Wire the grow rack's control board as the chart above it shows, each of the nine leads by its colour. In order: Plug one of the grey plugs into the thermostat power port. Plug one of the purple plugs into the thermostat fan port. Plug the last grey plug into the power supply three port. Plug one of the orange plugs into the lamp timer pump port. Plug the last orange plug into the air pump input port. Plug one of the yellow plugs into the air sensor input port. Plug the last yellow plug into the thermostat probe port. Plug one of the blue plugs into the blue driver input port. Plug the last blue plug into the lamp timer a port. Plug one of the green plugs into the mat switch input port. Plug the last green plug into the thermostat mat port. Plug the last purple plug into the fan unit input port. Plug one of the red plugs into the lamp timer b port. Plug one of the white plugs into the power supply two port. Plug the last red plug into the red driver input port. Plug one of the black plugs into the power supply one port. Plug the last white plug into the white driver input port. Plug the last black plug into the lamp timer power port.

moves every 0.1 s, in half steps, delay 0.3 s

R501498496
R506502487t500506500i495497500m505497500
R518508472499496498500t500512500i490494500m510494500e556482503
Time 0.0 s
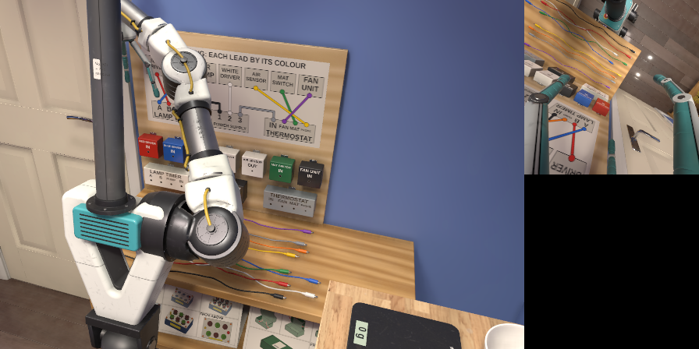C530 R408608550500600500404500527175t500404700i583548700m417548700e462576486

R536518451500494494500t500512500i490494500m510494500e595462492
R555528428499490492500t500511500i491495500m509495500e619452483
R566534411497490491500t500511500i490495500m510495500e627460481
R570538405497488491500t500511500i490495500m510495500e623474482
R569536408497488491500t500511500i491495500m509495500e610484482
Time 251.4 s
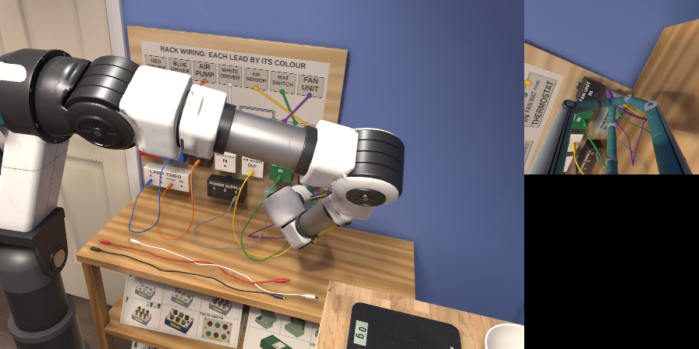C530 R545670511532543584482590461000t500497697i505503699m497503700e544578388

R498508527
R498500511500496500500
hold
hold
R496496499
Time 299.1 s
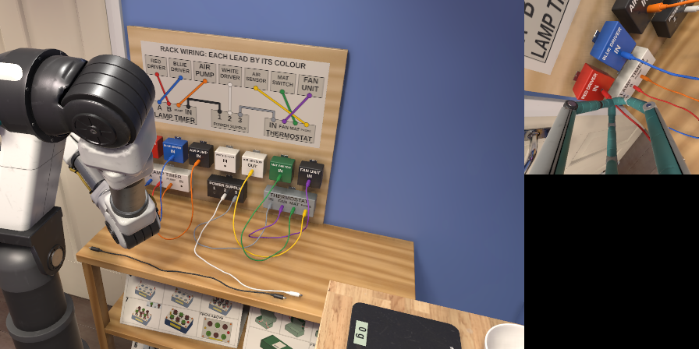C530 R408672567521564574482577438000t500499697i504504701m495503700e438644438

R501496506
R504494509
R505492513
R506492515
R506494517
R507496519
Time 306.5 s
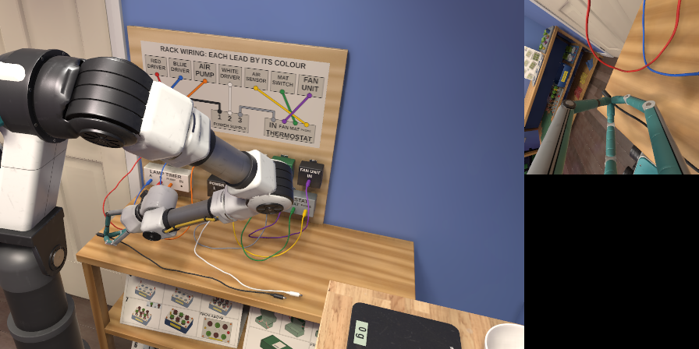C530 R395709507433567534560575471000t500493699i506502701m494501701e511619439

hold
R500498498
R494498499t500518492i472485485m528485485
R473496506t500526488i462480478m538479477
R446490515500502500500t500527487i461479476m539479476
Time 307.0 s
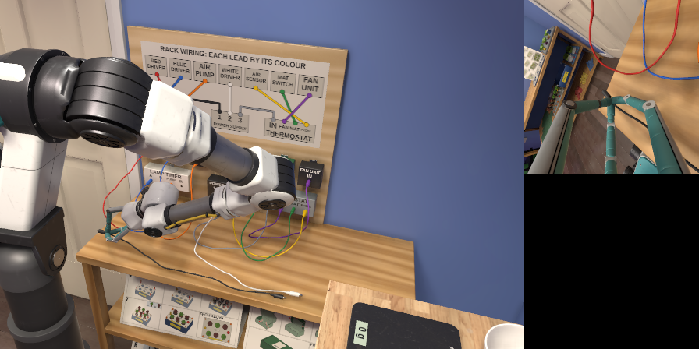C530 R396708507433567533560575471000t500496698i505502700m495502701e512617440

R419468529500508500500m539478475e452528522
R416444534502516500500e452534513
R468424522502530500500e489532470
R544418502504542499500e533524422
R608432481504546501500e567512382
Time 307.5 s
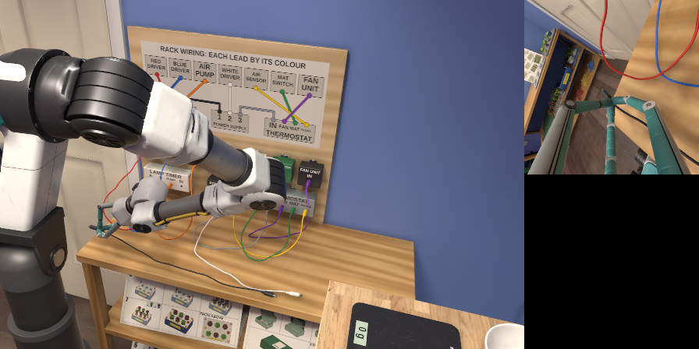C530 R386705511434566535559575469000t500498697i505502700m495502700e507620443

R639448470505546503500i461478476e576502367
R648466463505544503500e573492364
R647474461504544501500e565484366
R643478462504548501500e551482369
R637480464504552501500e537484376
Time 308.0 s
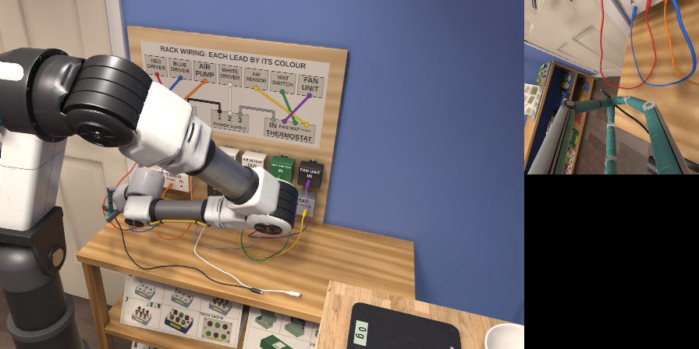C530 R401690511447565554547576454000t500498697i505502700m495502700e512624428

R621486472506558501500
R603492482506560501500
R580496492506562501500
R566502501506564501500
R562512520506564501500
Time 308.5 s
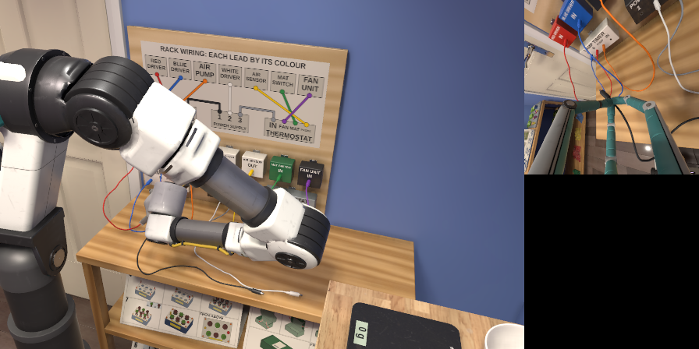C530 R434686505471563572526578442000t500498697i505502700m495502700e523621401

R562522547506562501500
R560534582504550501500
R557544612504538501500
R550548626502526500500
R541548624502516500500
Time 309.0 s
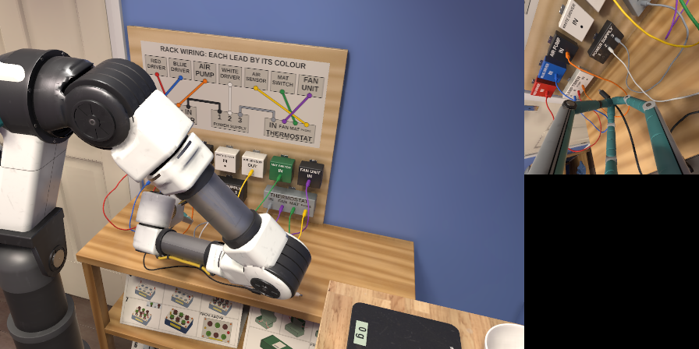C530 R452689510506560580497580440000t500498697i505502700m495502700e514631393

R532540610500510500500
R526534593500508500500
R518524570500506500500
R512516551
R506508527500502500500
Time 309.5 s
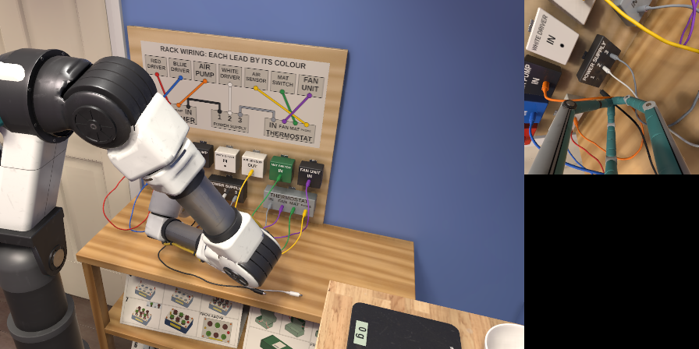C530 R462698534519559579487581443000t500498697i505502700m495502700e502639407

hold
hold
hold
R499496506494504501500
R501494514488508503500
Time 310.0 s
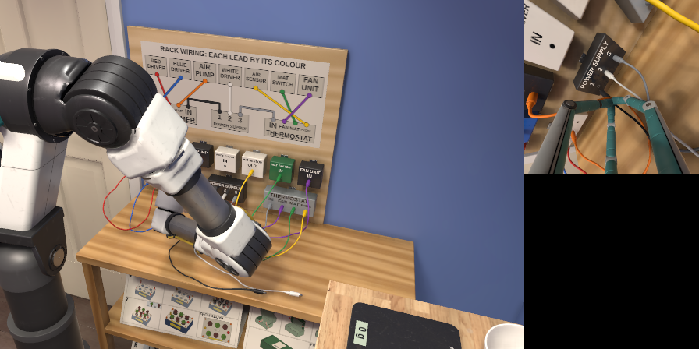C530 R465702545521559578485581443000t500498697i505502700m495502700e497640415

R501492520487510505500
R500492518488508503500
R501494514
R503494512
R501498506500502500500
hold
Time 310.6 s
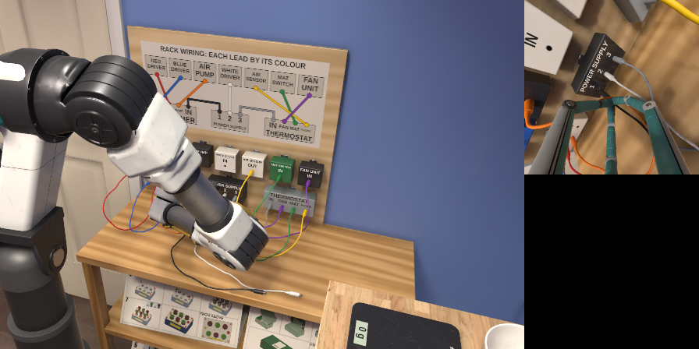C530 R466702548523564573480577439000t500498697i505502700m495502700e496640419

hold
hold
hold
R499498502
hold
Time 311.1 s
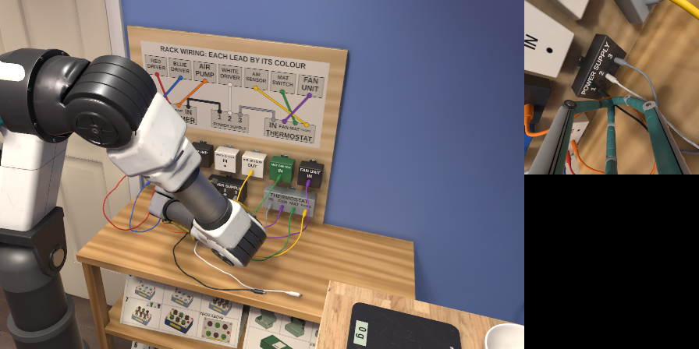C530 R467702549524565572480576438000t500498697i505502700m495502700e495640421

R499496504
hold
hold
hold
hold
R501494504
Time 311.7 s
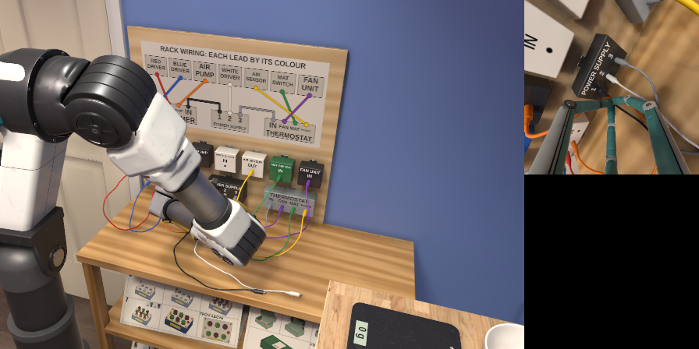C530 R467702550524565572479576438000t500498697i505502700m495502700e495640422

R502492510
R506492515t500522490i464480478m537480478
R506492517t500516493i470483483m530483483
R507490521t500511496i477486488m524486488
R505490523t500506499i483490492m517490492
R506490525t500501500i488492495m512492495
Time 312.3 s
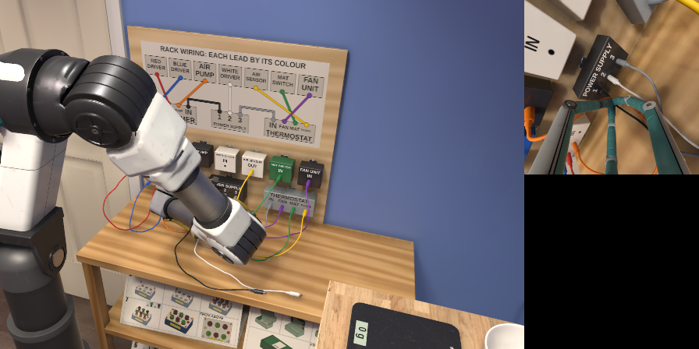C530 R467702551524565572479576438000t500499696i505503700m495503700e495640422

R506492527t500501500
hold
hold
Ri489488495
hold
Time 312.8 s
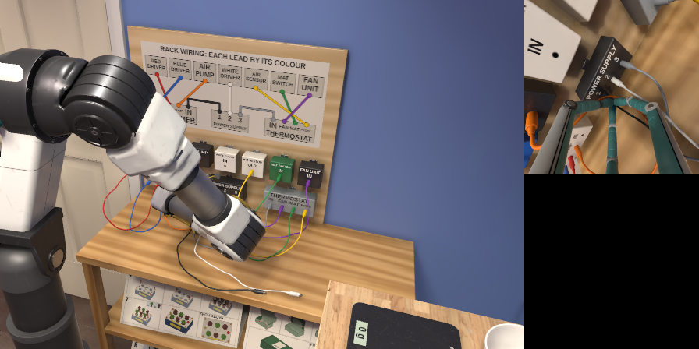C530 R468701554524566571479575437000t500499697i505508700m494505701e495639425

hold
R505496511t500499500i492490496m510492495
R504496507t500490501i502496498m499499497
R502494501t500479502i514503499m487506498
R501494494t500477502i519506500m483510500
R493492479t500485501m484509501
R488484468m493504500
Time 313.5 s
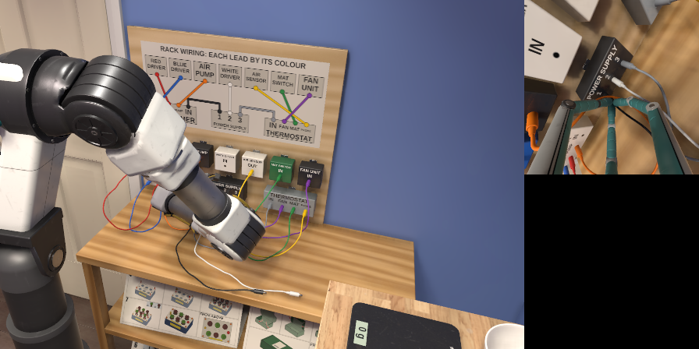C530 R468700554524565572479576438002t500492698i505505699m493504699e495639425

R484474459m498501500
R481466447
R478450431
R475438418
R478440407500508500500
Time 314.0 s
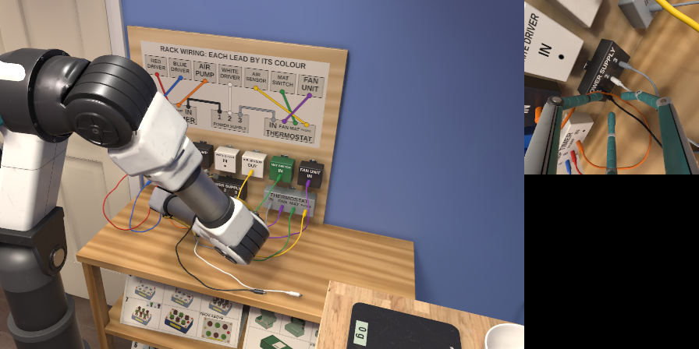C530 R467698550524565572479576438041t500473699i523514699m477513699e496639422

R485450399500516500500
R492458387500526500500
R500460377500532500500
R516466377500542500500
R537474385498550500500
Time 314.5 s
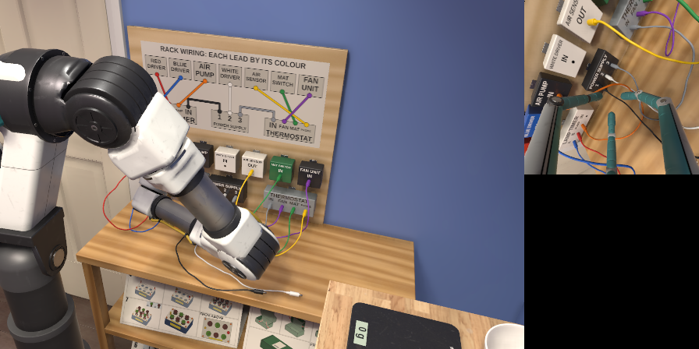C530 R463686530528565571476576440041t500473699i523514699m477513700e501639411

R555486403498556499500
R567496419498558499500e466520461
R573502427500560498500
R577504433500560500500
R577504433500560500500
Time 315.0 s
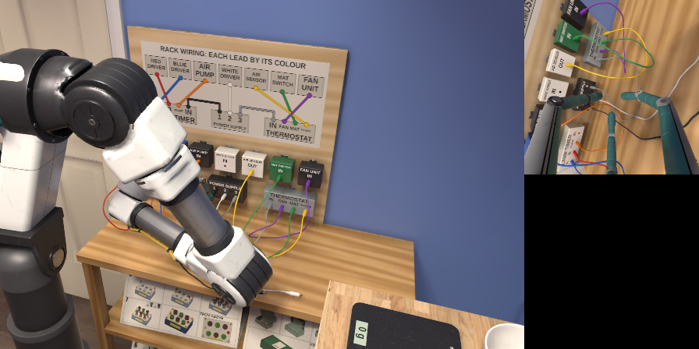C530 R472681504548566557457575450041t500473699i523514699m477513700e498643399

R577506433498558500500
R578508430498558499500e451522466
R579514426498558499500e423530450
R579528416500556500500e394534432
R577540408500550498500e382528427
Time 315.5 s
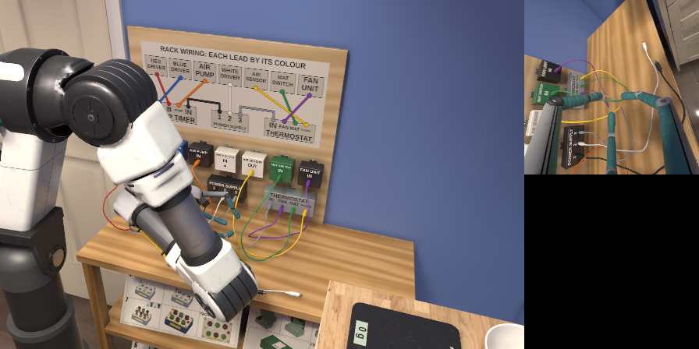C530 R491682488568567531439574474041t500473699i523514699m477513700e491646392

R572552411500542498500e402518433
R567558425500532498500e445506449
R557558454500520498500e487498470
R548554478
R534540496
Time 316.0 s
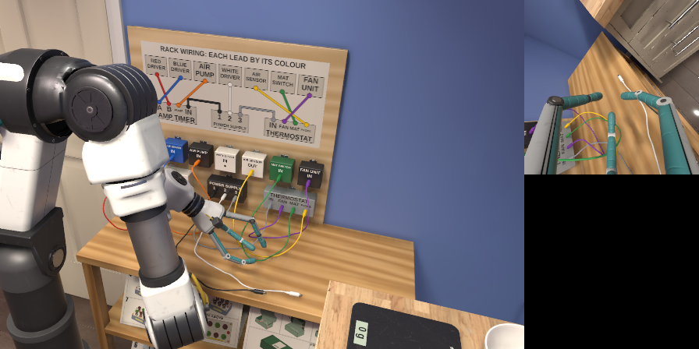C530 R508690468574567503433574498041t500473699i523514699m477513700e471652379

R521528501
R511514502500500500500
hold
hold
hold
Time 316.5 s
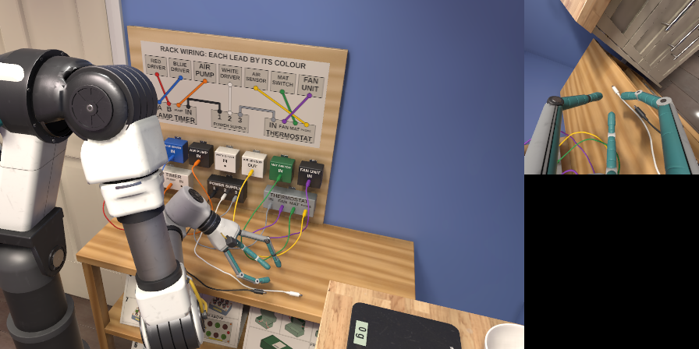C530 R517700464574567498433574502041t500473699i523514699m477513700e470652376

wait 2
R516524500500496500500t500505500i496497500m504498500
R535550500500490500500
R549574499500488500500t500505500i496497500m504497500
R547578499500486500500t500505500i496498500m504497500
R534568498500490500500t500505500i496498500m504498500
R518552498t500505500i496498500m505498500
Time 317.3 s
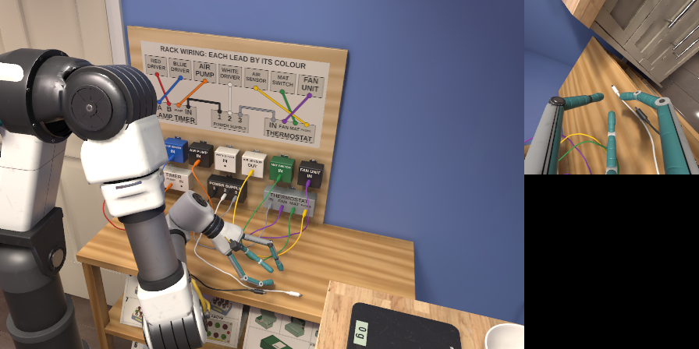C530 R521704465574567500433574501034t500477699i520512699m479512700e472651375

R506530499t500505500i496498500m505498500
Rt500505500i496498500m504497500
R498504499t500505500i496499500m504498500
R498502499500498500500t500505500i496499500m504499500
R498502499t500505500i496499500m504499500
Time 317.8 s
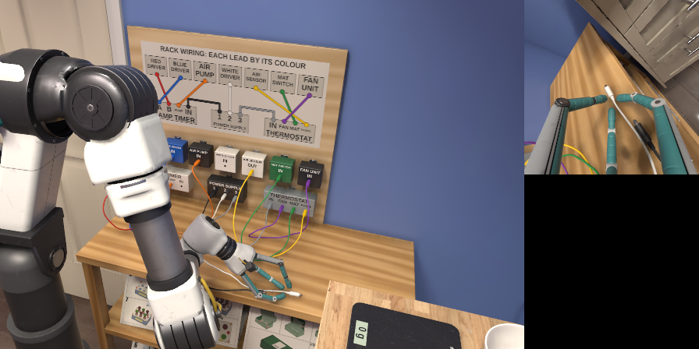C530 R528718465575567504434575496019t500485699i515508699m486507699e476650374

Rt500505500i496500501m504499501
Rt500505500i497500501m504499501
Rt500505500i496499500m504499500
R500496500t500505500i495499500m506498500
R500494502t500506500
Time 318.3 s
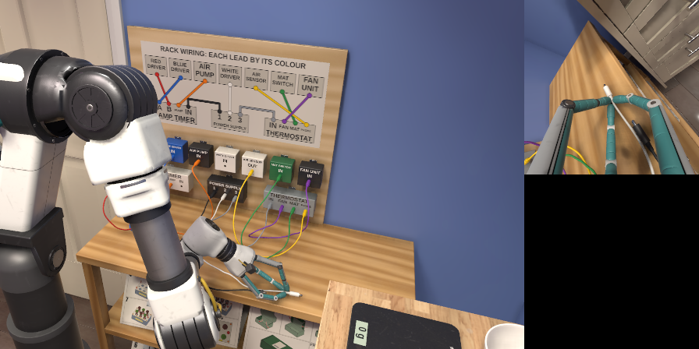C530 R528719465574567505434575496004t500493699i509504699m492503699e476650374

R499486504t500507499i494498499m506498499
R500478508i493497499m508496499
R499464513
R497454515i492496498
R493448514i494497497m506496497
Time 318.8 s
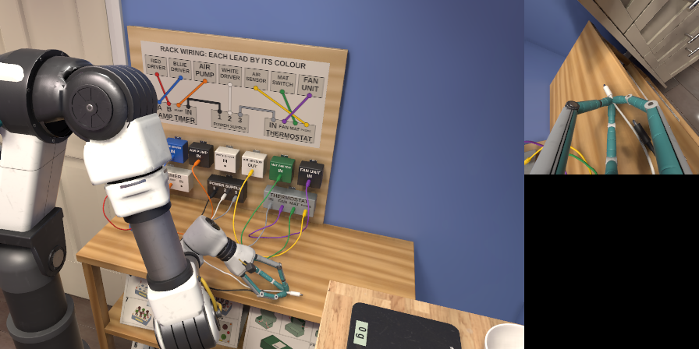C530 R528718465574567505434575496001t500496701i508504701m494504701e476650374

R491450512t500511496i487493494m514491493
R494464508t500517493i479488490m522487489
Rt500521490i474485487m527484486
hold
Rt500520491
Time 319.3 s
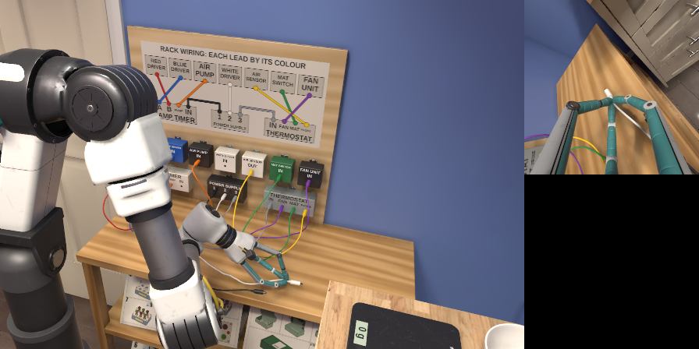C530 R527710468574567505433574496000t500497701i507504701m494504702e477650376

hold
R496494501t500522490i471483485m530481484
R492474508502496500500t500530484i462477476m540476475
R484448520502490500500t500532484i460476475m541475474
R477414534503480497500
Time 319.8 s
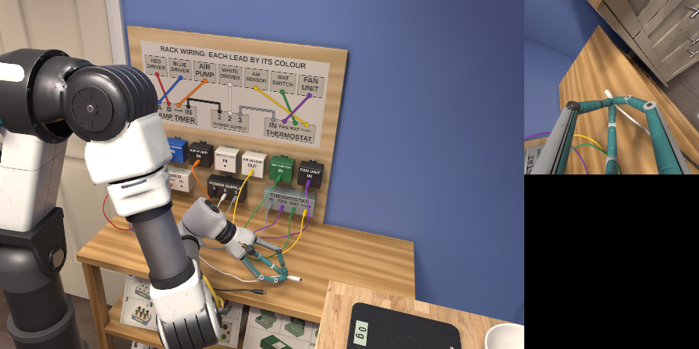C530 R527708469574567505433575496000t500499700i506504701m495504701e477650376

R470388546503474495500
R466370555503470495500
R459368561503466495500
R448376566505460495500
R434392569506452492500
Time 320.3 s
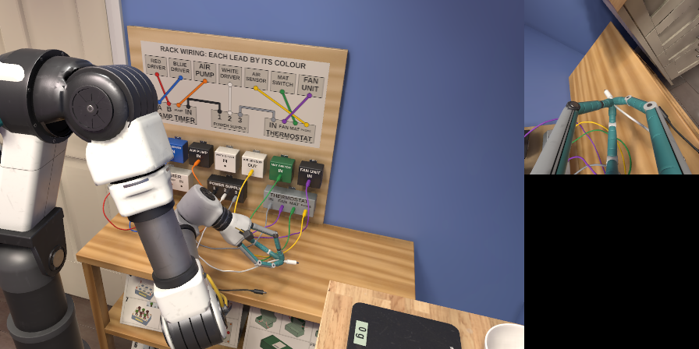C530 R524695475574566513435575490000t500500699i505505701m496505701e480649376

R417420569508446492500
R407448567508442490500
R400476564508440492500
R400492563506440492500e535482490
R400500563506440492500
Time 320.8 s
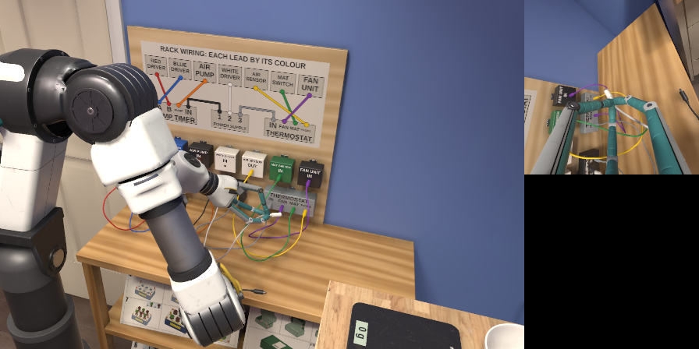C530 R511670491569562538444579474000t500500699i505505701m496504701e487647380

R400504564508440492500
R404506574508438492500
R413510584508440492500
R435514601507446494500
R461520614505456497500
